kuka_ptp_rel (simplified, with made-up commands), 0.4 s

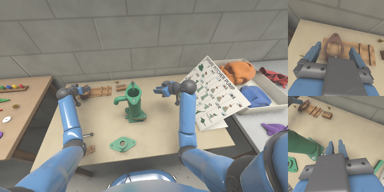R joints 7 15 119 35 -95 -33, 587 -146 169, 57 51 -64, 67 -74 0, 19. L joints 19 29 77 17 -59 -21, 746 385 69, 77 -1 -64, 0 -100 1, 94. Torso joints 515. Base. Camera 107 -8 716, 63 -7 -78, -11 -99 0

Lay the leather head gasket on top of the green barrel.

R: PTP_REL {A1 -0.06, A2 0.03, A3 -0.19, A4 -0.06, A5 0.13, A6 -0.05}
L: PTP_REL {A1 0.00, A2 0.41, A3 -1.06, A4 -0.19, A5 0.64, A6 -0.05}
